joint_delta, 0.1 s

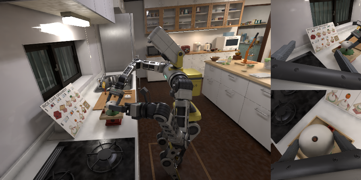R joints 102 18 -108 92 -100 35 30, 527 82 153, 40 56 -72, 81 -59 0, 94. L joints 10 34 54 119 -89 83 -48, 399 413 317, 88 -46 -7, -45 -81 -37, 110. Torso joints 415. Base. Camera 285 965 622, 6 -92 -38, -100 -3 -7

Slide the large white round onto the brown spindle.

R478492472496455469531490 L499498501500500500498500 T501
